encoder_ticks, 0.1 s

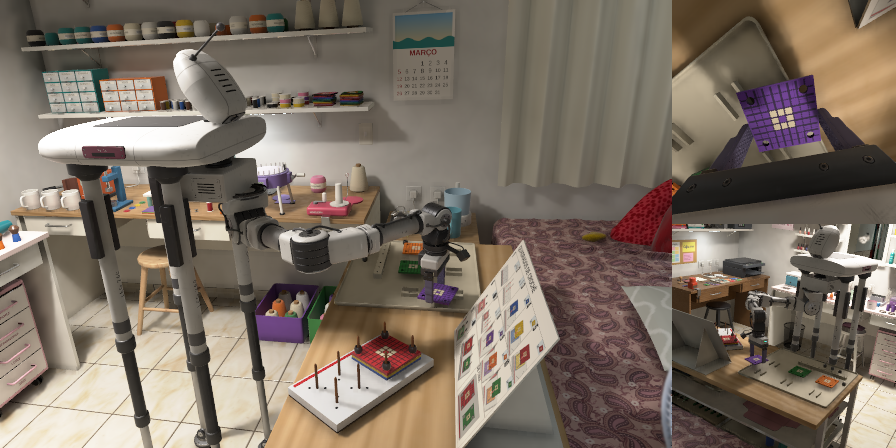R joints 44 95 -88 94 97 -89 62, 781 47 54, 0 6 -100, -20 -98 -6, 90. Torso joints 555. Base. Camera 923 -1232 723, -30 89 -34, 95 30 -5
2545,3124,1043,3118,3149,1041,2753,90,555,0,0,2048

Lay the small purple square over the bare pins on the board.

2590,3158,1079,3135,3187,1008,2747,85,556,0,0,2048
